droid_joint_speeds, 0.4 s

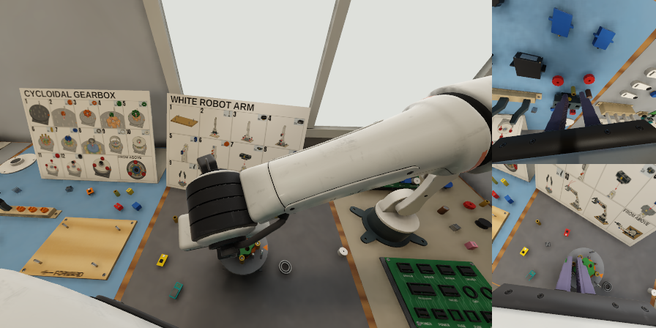R joints 109 -7 -103 112 -99 69 93, 315 123 94, 30 17 -94, 50 -87 0, 11. L joints 122 113 -114 32 104 -56 -46, 131 927 35, 45 38 -81, -65 76 0, 29. Torso joints 321. Base. Head 18 44. Camera 149 25 494, 69 22 -69, 31 -95 0

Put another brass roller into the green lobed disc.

[-0.04, -0.02, -0.06, 0.00, -0.07, -0.03, 0.03, 1.00, 0.01, 0.01, -0.01, 0.00, 0.00, 0.00, -0.01, 0.78, 0.000, 0.000, 0.000, 0.000, 0.00, 0.00]
